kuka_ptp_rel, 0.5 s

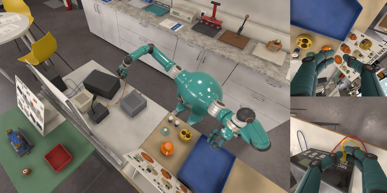R joints 145 113 -104 105 81 -89 -105, 493 -547 943, 26 -34 -90, -50 76 -43, 5, tips 0 2 139, 12 22 146, -12 25 147. L joints 147 107 -57 109 -70 114 79, 403 378 1159, 47 0 -88, 69 62 37, 20, tips 0 19 146, 12 -18 146, -12 -18 146. Torso joints 328. Base. Camera 864 373 1931, -35 -48 -81, -83 56 3

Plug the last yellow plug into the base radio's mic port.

R: PTP_REL {A1 -2.70, A2 3.06, A3 0.94, A4 12.67, A5 -15.74, A6 -1.43, A7 7.49}
R: GRIP(0.0)
L: GRIP(21.0)
